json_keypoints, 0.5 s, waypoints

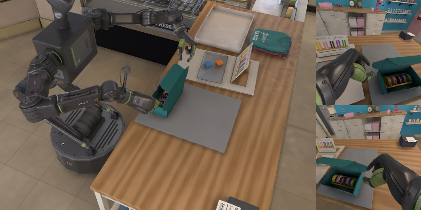R 582 -197 172, 8 67 -74, 99 -11 1, 13, tips 15 27 125, 15 66 125, 6 43 74, -10 40 66, -21 39 59. L 614 132 169, 6 -65 -76, -100 -7 -2, 12, tips 15 -27 124, 15 -66 125, 6 -44 74, -10 -40 66, -21 -39 59. Base. Camera 923 -988 1114, -25 62 -75, 92 38 1
{"right": {"points": [572.7, -276.7, 260.9, 566.1, -194.9, 171.8, 598.7, -198.7, 172.0], "thumb": [14.6, 26.9, 124.5], "index": [15.3, 66.4, 125.5], "middle": [6.4, 43.1, 73.9], "ring": [-9.7, 40.3, 65.7], "little": [-21.4, 39.0, 59.4]}, "left": {"points": [606.6, 209.7, 259.5, 597.8, 130.6, 168.3, 630.1, 133.0, 168.9], "thumb": [15.3, -27.4, 124.4], "index": [15.3, -65.8, 125.3], "middle": [6.4, -43.7, 74.0], "ring": [-9.8, -40.1, 66.0], "little": [-21.2, -38.8, 59.4]}, "base": [0.0, 0.0, 0.000]}

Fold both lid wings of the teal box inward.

{"right": {"points": [605.6, -276.3, 260.4, 599.1, -194.6, 171.2, 631.9, -198.5, 171.3], "thumb": [14.8, 27.2, 124.5], "index": [15.2, 66.1, 125.4], "middle": [6.3, 43.3, 74.2], "little": [-21.0, 39.1, 59.2]}, "left": {"points": [622.0, 212.0, 257.0, 611.7, 130.7, 167.9, 644.0, 133.0, 167.9], "thumb": [15.4, -26.8, 124.6], "index": [15.2, -66.1, 125.3], "middle": [6.3, -43.7, 73.7], "ring": [-9.9, -40.1, 65.9], "little": [-20.9, -38.8, 59.5]}, "base": [-0.1, -0.2, 0.000]}
